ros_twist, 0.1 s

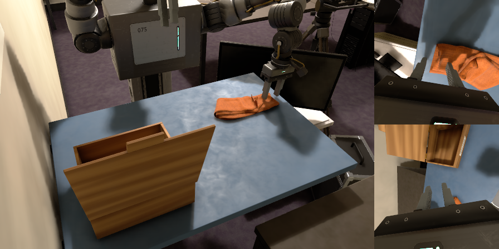R 480 -62 362, 58 -11 -81, -76 -45 -48, 26. L 455 325 24, 1 -8 -100, 14 -99 8, 48. Base. Camera 1181 -276 652, -70 26 -66, 35 94 0

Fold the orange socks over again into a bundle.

right_twist: {linear: {x: 0.000, y: 0.000, z: 0.000}, angular: {x: 0.00, y: 0.00, z: 0.00}}
right_gripper: {position: 0.026}
left_twist: {linear: {x: 0.002, y: -0.037, z: -0.009}, angular: {x: 0.00, y: 0.00, z: 0.00}}
left_gripper: {position: 0.048}
cmd_vel: {linear: {x: 0.000, y: 0.000}, angular: {z: 0.00}}
